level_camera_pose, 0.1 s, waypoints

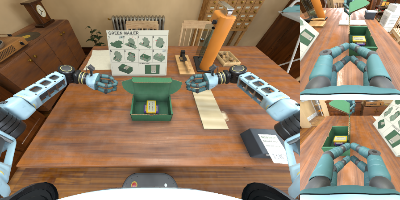R 206 413 422, -94 34 0, 0 0 100, 0, tips 19 -5 131, 19 8 131, -19 8 130, -19 -5 130. L -188 414 421, 94 34 -1, -1 0 -100, 0, tips 19 5 130, 19 -8 131, -19 -6 130, -19 7 130. Base. Head 0 52. Camera 558, 0 79 62, 100 0 0
R552603356406534500500500600000t500500500i500500500m500500500r500500500 L453604355594534499499500400000t500500500i500500500m500500500r500500500 B500500500 E500500

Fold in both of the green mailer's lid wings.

R546603355406535500500500600000t500502499i500497498m500497499r500503498 L458604356594535499499501400000t500498499i500504499m500505498r500496498 E504500
